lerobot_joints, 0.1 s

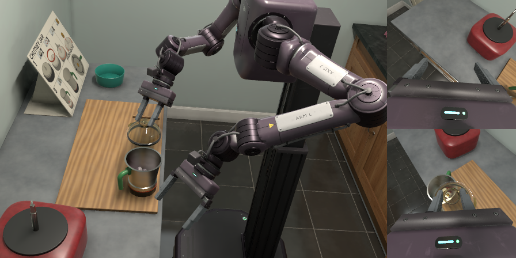R joints 22 19 -51 110 -47 -49 -128, 413 124 243, 35 61 -71, 87 -50 0, 39. L joints 88 132 -123 133 -13 -38 -83, 313 527 264, 56 43 -71, 61 -80 0, 110. Torso joints 884. Base. Camera 364 1357 1148, -7 -80 -60, -99 1 10
{"right_j1.pos": 22.3, "right_j2.pos": 18.7, "right_j3.pos": -51.4, "right_j4.pos": 110.3, "right_j5.pos": -46.8, "right_j6.pos": -49.3, "right_j7.pos": -127.8, "right_grip.pos": 35, "left_j1.pos": 88.3, "left_j2.pos": 131.6, "left_j3.pos": -123.4, "left_j4.pos": 132.9, "left_j5.pos": -13.4, "left_j6.pos": -38.3, "left_j7.pos": -83.3, "left_grip.pos": 100, "t1.pos": 884.2, "forward.pos": 0.0, "left.pos": 0.0, "turn_left.pos": 0.0}

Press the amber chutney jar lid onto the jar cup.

{"right_j1.pos": 22.4, "right_j2.pos": 17.5, "right_j3.pos": -54.2, "right_j4.pos": 108.1, "right_j5.pos": -43.8, "right_j6.pos": -47.6, "right_j7.pos": -131.7, "right_grip.pos": 27, "left_j1.pos": 88.3, "left_j2.pos": 131.7, "left_j3.pos": -123.2, "left_j4.pos": 133.1, "left_j5.pos": -13.6, "left_j6.pos": -38.5, "left_j7.pos": -83.2, "left_grip.pos": 100, "t1.pos": 883.5, "forward.pos": 0.0, "left.pos": 0.0, "turn_left.pos": 0.0}
